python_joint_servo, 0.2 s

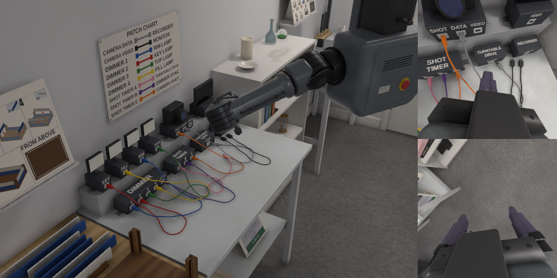R joints 83 69 -102 88 -71 -2 109, 449 -489 176, 0 0 -100, 0 -100 0, 94. L joints 22 67 -49 112 -28 -46 98, 510 359 159, 64 6 -77, 9 -100 -1, 0. Torso joints 537. Base. Camera -1008 1194 1126, 76 -40 -51, -47 -88 0
right.servo_j([1.450, 1.208, -1.786, 1.539, -1.241, -0.032, 1.902])
right.gripper.move(0.094)
left.servo_j([0.383, 1.176, -0.852, 1.963, -0.489, -0.796, 1.708])
left.gripper.move(0.000)
torso.move(0.537)
base.move(0.000, 0.000, 0.000)

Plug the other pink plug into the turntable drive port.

left.servo_j([0.318, 1.187, -0.911, 1.999, -0.330, -0.757, 1.548])
